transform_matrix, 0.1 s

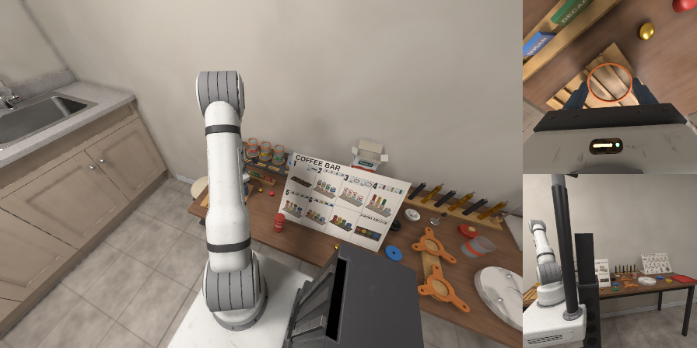R 289 -417 29, 0 0 -100, -87 49 0, 80. Base. Head -66 47. Camera -44 77 757, 28 -62 -73, -91 -41 0
matrix: -0.492 -0.871 -0.001 0.289 -0.871 0.492 -0.002 -0.417 0.002 -0.001 -1.000 0.029; gripper: 0.080
base: 0.000 0.000 0.000
head: -1.149 0.820

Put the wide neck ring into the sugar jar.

matrix: -0.496 -0.868 0.000 0.285 -0.868 0.496 -0.003 -0.421 0.003 -0.002 -1.000 0.062; gripper: 0.070
head: -1.148 0.820
